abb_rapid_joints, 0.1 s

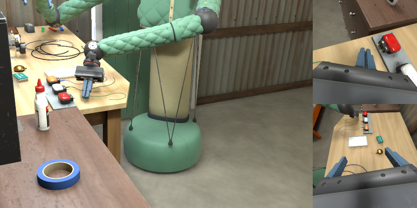R joints 0 56 30 124 -92 83 -28, 612 -520 281, 60 48 -63, 72 -67 18, 110. L joints 80 10 -98 72 -147 69 89, 1016 -95 28, 75 13 -65, 18 -98 0, 4. Torso joints 630. Camera 2383 535 668, -89 -22 -41, -26 96 5
T_ROB_R: MoveAbsJ [0.4,56.5,30.2,124.4,-91.8,82.6,-28.3], vmax, fine, tool0;
T_ROB_R: g_MoveTo 110.0;
T_ROB_L: MoveAbsJ [80.3,9.9,-98.4,71.7,-147.5,69.1,89.2], vmax, fine, tool0;
T_ROB_L: g_MoveTo 4.4;
Set_torso [630.4];

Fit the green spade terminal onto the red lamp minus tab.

T_ROB_R: MoveAbsJ [0.4,56.5,30.2,124.3,-91.8,82.6,-28.4], vmax, fine, tool0;
T_ROB_L: MoveAbsJ [80.7,12.7,-98.6,74.7,-147.5,61.7,83.6], vmax, fine, tool0;
T_ROB_L: g_MoveTo 0.2;
